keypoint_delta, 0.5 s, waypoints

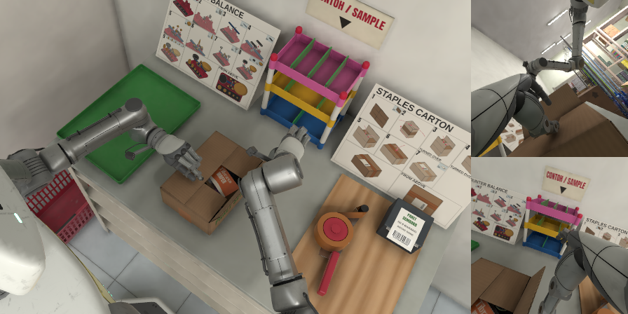R 172 987 590, -21 93 29, 61 -10 79, 104, tips 6 -39 115, 25 142 112, 6 143 112, -11 143 108. L -49 1065 553, 66 56 -50, -45 83 34, 22, tips 14 -24 134, 17 -78 135, 7 -47 80, -11 -43 71. Base. Camera 2024, 6 86 51, 100 -6 0

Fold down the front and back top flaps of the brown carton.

R507520502491497506491496506t501510509i500490510m500489510r500489510 L501503502486523507510477488t496525499i499495500m500500500r500499500 B500500500
